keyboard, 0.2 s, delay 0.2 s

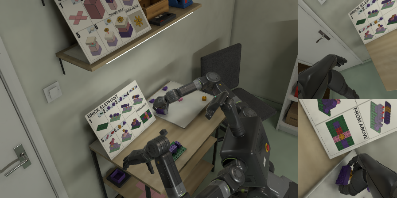R 1 1189 1425, 13 93 35, -93 0 36, 39, tips 15 9 125, 15 82 125, 6 43 71, -10 40 63, -21 39 57. L -106 986 792, 0 100 0, 91 0 -41, 96, tips 15 12 123, 21 -106 124, 4 -106 125, -13 -107 122, -28 -104 102. Base. Camera 2001, -4 61 79, 100 7 0

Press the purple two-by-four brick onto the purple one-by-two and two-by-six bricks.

R> d6 r17 s2 k5 q4 j1 x15 middle 0 0 -3 ring 0 0 -1 little -1 0 -1
